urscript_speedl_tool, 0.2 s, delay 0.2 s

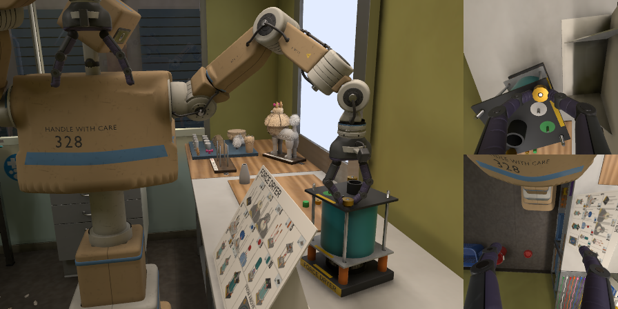R -287 52 823, 0 100 0, 99 0 17, 126, tips 0 -74 146, 0 74 147. L 259 333 845, 0 100 0, -100 0 -9, 20, tips 0 18 145, 0 -19 146. Base. Camera 576, 0 26 97, 100 2 0

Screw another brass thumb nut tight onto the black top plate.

speedl(in_tool([0.000, 0.000, 0.000, 0.00, 0.00, 0.00]), a=5) # right
rq_move(0) # right
set_thumb([0.000, 0.000, 0.000]) # right
set_index([0.000, 0.000, 0.000]) # right
speedl(in_tool([-0.001, 0.002, 0.001, -0.02, -0.01, 0.02]), a=5) # left
rq_move(186) # left
set_thumb([0.000, 0.024, 0.004]) # left
set_index([0.000, -0.019, 0.004]) # left
set_base([0.000, 0.000, 0.00])
